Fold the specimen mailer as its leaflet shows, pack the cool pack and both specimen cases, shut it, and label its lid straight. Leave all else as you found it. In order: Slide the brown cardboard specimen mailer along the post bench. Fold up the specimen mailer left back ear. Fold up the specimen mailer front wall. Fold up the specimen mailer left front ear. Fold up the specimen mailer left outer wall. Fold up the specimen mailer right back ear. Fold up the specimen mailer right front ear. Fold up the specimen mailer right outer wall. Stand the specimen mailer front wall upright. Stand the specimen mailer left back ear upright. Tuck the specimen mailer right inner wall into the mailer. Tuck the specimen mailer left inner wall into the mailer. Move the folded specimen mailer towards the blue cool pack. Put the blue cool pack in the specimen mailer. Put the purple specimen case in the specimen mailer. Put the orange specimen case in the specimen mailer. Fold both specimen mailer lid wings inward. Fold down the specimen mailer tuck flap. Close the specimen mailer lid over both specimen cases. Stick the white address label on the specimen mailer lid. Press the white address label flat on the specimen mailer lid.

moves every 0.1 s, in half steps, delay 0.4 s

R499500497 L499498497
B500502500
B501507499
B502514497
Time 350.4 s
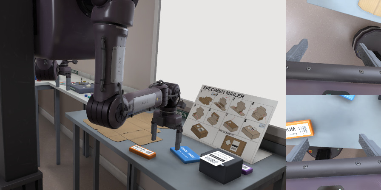C513 R528611487500600500572500430110e478556411 L388586616500600500572500431110e397547527

B502521496
B503527495
B504533493
B504539492
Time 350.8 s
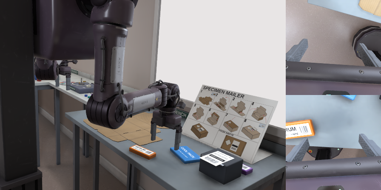C513 R527611488500600500571500430110e478556412 L388586617500600500572500430110e396547528

B504544491
L499498497 B505548491
B506552490
B507555489
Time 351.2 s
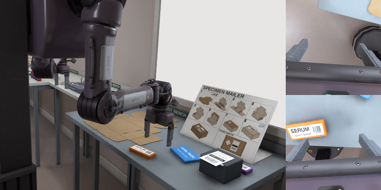C513 R520611496500600500570500429110e470556420 L383586628500600500570500429110e390547538

B507557489
R501498498 B507558489
B506558489
B506558488
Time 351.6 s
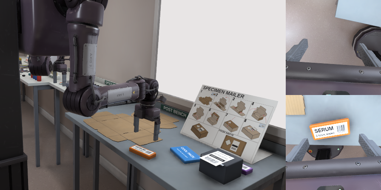C513 R505611513500600500568500426110e452556440 L373586649500600500568500427110e377547560

B506558488
B506556489
B506553490
B506549491
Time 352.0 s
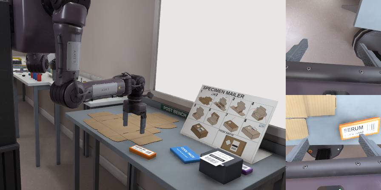C513 R493611528500600500565500424110e440556454 L365587669500600500566500425110e368547577

B505545491
B505540492
B504535493
B503529494
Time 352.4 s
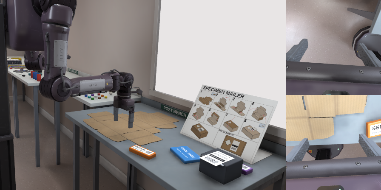C513 R481611545500600500563500422110e424556473 L357587690500600500563500423110e356547598

B502523495
B502516497
B501510499
hold
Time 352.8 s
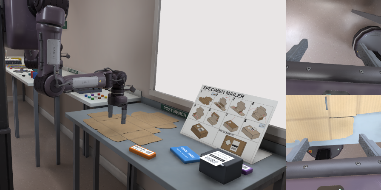C513 R472611558500600500561500421110e412556490 L352587706500600500561500421110e348547616

hold
hold
hold
hold
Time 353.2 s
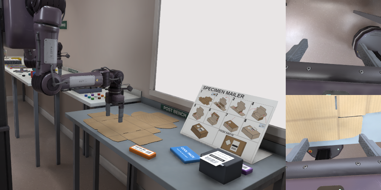C513 R469611562500600500560500420110e409556494 L350587710500600500561500421110e345547620

hold
hold
L504494500504500502500
L511490505505500503500
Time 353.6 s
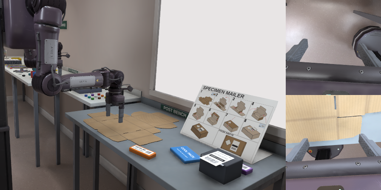C513 R469611561500600500560500420110e409556493 L351586709500600500561500421110e346547620

L514486512509500504500
L519484521513498506500
L527480527517498506500
L537476530520500505500
